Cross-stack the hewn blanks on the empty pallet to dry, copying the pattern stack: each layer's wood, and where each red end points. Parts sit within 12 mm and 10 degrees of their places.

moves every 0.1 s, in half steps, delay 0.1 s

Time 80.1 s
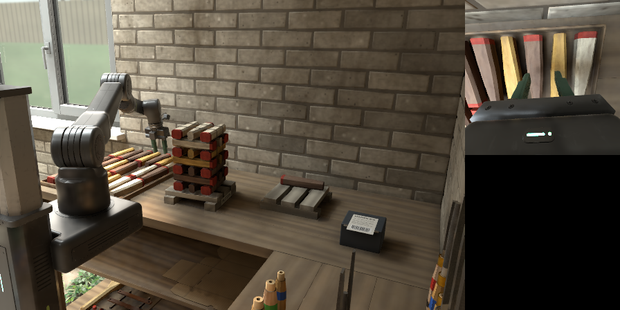C517 R411644717509598517590499457047e391553622

hold
R501496498
hold
R501500498
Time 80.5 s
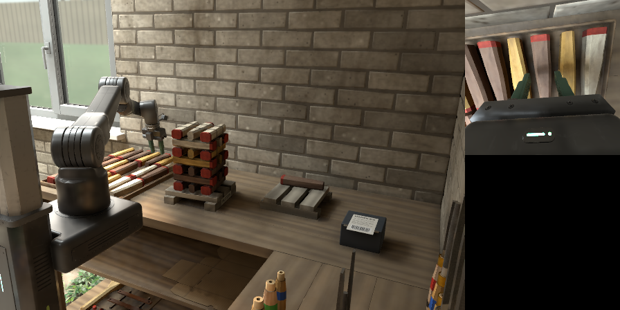C517 R408645719509598518589500454047e389555622

R503514499
R505532503
R506542505
R506542505
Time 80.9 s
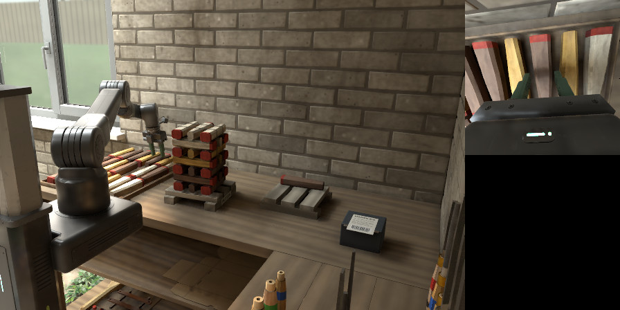C517 R408650720509598518589500454047e389559623

R503532504
R502518501
hold
hold
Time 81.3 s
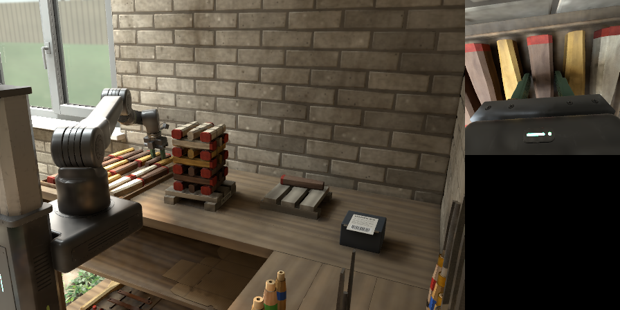C517 R409656721509598518589500454047e390566625

R501498498500500500479
hold
hold
hold
